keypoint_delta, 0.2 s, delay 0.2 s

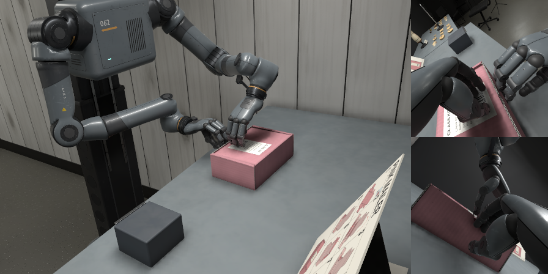R 12 569 1139, 60 66 -45, 52 -75 -41, 26, tips 17 25 124, 25 68 125, 6 69 125, -15 69 121. L 60 531 1094, -10 99 5, 60 2 80, 24, tips 17 -27 124, 25 -67 125, 6 -67 125, -14 -67 121. Base. Camera 627, -4 43 90, 100 8 0

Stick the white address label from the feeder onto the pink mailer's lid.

R474480487480531517525464483t500476500i503525500m500524499r497523500 L507459517513501516490499478t500513500i501486500m500487500r499488500 B500500500
